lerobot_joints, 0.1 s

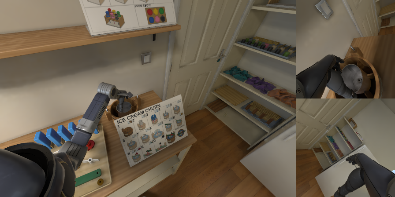R joints 105 84 -58 139 58 -85 42, 357 -401 1279, 26 -33 -91, 89 -29 36, 96, tips 15 -12 123, 21 106 124, 4 106 125, -13 107 122, -28 104 102. L joints 47 42 -47 81 26 -73 8, 591 326 1026, 0 0 -100, -100 -9 0, 73, tips 15 12 123, 15 -106 124, 6 -45 80, -10 -40 73, -22 -38 69. Torso joints 732. Base. Camera 112 22 1597, 69 20 -69, 28 -96 0
{"right_j1.pos": 105.1, "right_j2.pos": 83.7, "right_j3.pos": -58.1, "right_j4.pos": 138.9, "right_j5.pos": 58.0, "right_j6.pos": -85.3, "right_j7.pos": 42.5, "right_grip.pos": 100, "right_thumb_x.pos": 14.9, "right_thumb_y.pos": -12.0, "right_thumb_z.pos": 123.1, "right_index_x.pos": 21.1, "right_index_y.pos": 105.6, "right_index_z.pos": 124.2, "right_middle_x.pos": 3.9, "right_middle_y.pos": 106.3, "right_middle_z.pos": 125.3, "right_ring_x.pos": -12.5, "right_ring_y.pos": 106.7, "right_ring_z.pos": 121.6, "right_little_x.pos": -28.2, "right_little_y.pos": 104.4, "right_little_z.pos": 102.2, "left_j1.pos": 47.0, "left_j2.pos": 41.6, "left_j3.pos": -47.2, "left_j4.pos": 81.3, "left_j5.pos": 26.0, "left_j6.pos": -72.7, "left_j7.pos": 8.1, "left_grip.pos": 76, "left_thumb_x.pos": 15.2, "left_thumb_y.pos": 12.0, "left_thumb_z.pos": 122.9, "left_index_x.pos": 15.4, "left_index_y.pos": -106.1, "left_index_z.pos": 123.6, "left_middle_x.pos": 5.8, "left_middle_y.pos": -45.1, "left_middle_z.pos": 79.6, "left_ring_x.pos": -10.2, "left_ring_y.pos": -40.0, "left_ring_z.pos": 72.7, "left_little_x.pos": -21.5, "left_little_y.pos": -38.3, "left_little_z.pos": 69.3, "t1.pos": 731.5, "forward.pos": 0.0, "left.pos": 0.0, "turn_left.pos": 0.0}

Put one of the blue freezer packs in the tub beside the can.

{"right_j1.pos": 105.1, "right_j2.pos": 83.7, "right_j3.pos": -58.1, "right_j4.pos": 139.0, "right_j5.pos": 58.0, "right_j6.pos": -85.3, "right_j7.pos": 42.5, "right_grip.pos": 100, "right_thumb_x.pos": 14.9, "right_thumb_y.pos": -12.0, "right_thumb_z.pos": 123.1, "right_index_x.pos": 21.1, "right_index_y.pos": 105.6, "right_index_z.pos": 124.3, "right_middle_x.pos": 3.9, "right_middle_y.pos": 106.3, "right_middle_z.pos": 125.3, "right_ring_x.pos": -12.6, "right_ring_y.pos": 106.7, "right_ring_z.pos": 121.6, "right_little_x.pos": -28.2, "right_little_y.pos": 104.3, "right_little_z.pos": 102.2, "left_j1.pos": 47.0, "left_j2.pos": 41.6, "left_j3.pos": -47.2, "left_j4.pos": 81.3, "left_j5.pos": 26.0, "left_j6.pos": -72.7, "left_j7.pos": 8.1, "left_grip.pos": 75, "left_thumb_x.pos": 15.1, "left_thumb_y.pos": 11.7, "left_thumb_z.pos": 122.9, "left_index_x.pos": 15.6, "left_index_y.pos": -106.0, "left_index_z.pos": 123.7, "left_middle_x.pos": 5.7, "left_middle_y.pos": -43.8, "left_middle_z.pos": 74.4, "left_ring_x.pos": -10.4, "left_ring_y.pos": -39.5, "left_ring_z.pos": 67.9, "left_little_x.pos": -21.5, "left_little_y.pos": -38.9, "left_little_z.pos": 61.2, "t1.pos": 731.5, "forward.pos": -0.1, "left.pos": 0.1, "turn_left.pos": 0.0}
